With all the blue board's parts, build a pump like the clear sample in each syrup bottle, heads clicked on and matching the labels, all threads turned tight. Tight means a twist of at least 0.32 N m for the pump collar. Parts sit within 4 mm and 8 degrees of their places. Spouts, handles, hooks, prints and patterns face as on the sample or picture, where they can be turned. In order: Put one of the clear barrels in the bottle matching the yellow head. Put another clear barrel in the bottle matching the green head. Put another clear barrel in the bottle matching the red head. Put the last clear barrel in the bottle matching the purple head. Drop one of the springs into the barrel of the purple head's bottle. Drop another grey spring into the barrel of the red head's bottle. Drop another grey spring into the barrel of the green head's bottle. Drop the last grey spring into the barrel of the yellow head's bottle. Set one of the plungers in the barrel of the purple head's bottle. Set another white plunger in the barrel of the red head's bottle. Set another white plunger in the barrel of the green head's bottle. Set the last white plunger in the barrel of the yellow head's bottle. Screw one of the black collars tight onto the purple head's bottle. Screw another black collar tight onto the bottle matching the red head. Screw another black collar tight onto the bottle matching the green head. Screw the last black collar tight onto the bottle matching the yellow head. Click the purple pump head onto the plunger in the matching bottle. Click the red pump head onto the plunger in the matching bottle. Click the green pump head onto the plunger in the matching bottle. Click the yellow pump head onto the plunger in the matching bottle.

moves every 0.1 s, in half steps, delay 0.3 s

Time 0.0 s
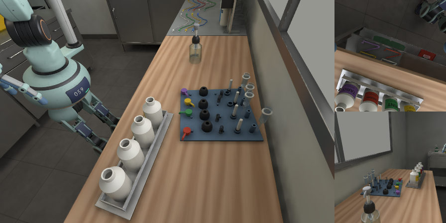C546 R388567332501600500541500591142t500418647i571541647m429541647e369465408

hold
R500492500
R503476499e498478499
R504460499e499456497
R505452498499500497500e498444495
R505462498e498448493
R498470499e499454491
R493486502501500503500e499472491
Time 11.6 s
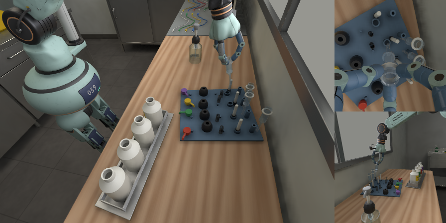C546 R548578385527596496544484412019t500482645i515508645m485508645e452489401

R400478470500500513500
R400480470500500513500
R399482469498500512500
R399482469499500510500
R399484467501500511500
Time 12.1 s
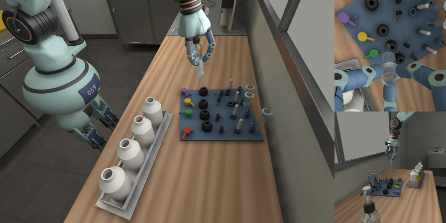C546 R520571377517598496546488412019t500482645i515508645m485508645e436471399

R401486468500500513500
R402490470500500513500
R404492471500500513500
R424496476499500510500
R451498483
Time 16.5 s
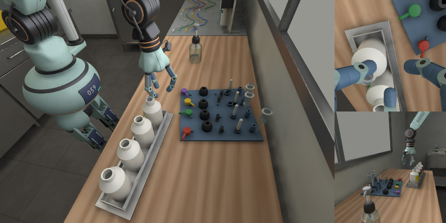C546 R490589364507600495546492412042t500471646i525515646m475514646e427466392

R602504504500500487500
R602504504500500487500
R602506504500500487500
R601506503500500487500
R601506503500502487500
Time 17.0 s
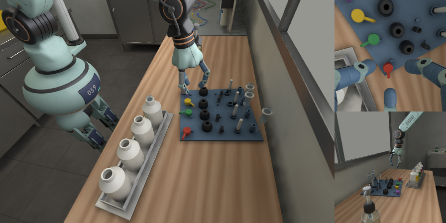C546 R521589365517598496544488411044t500470647i526515646m474515646e442479391

R601506503500502487500
R601508501500500487500
R599506500500500487500
R594504503499500489500
R573504502499500491500
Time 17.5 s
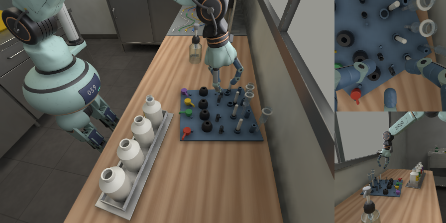C546 R546590365526597496542485411044t500470647i526515646m474515646e452493391

R549504500498500493500
R526500498
hold
R500500500501500498500
hold
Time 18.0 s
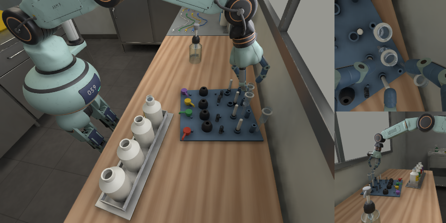C546 R566591366533594495541481411044t500470647i526515646m474515646e463518391

R500500500
hold
R502502501
R507516498
R511532498500502500500
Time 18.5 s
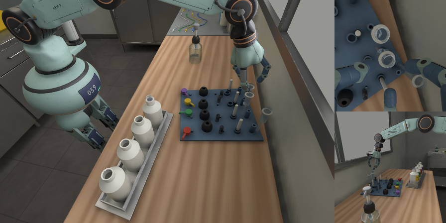C546 R566591366533594496541481411044t500470647i526515646m474515646e462517391

R511544498
R509546499
R507542498
R503532499
R500520500
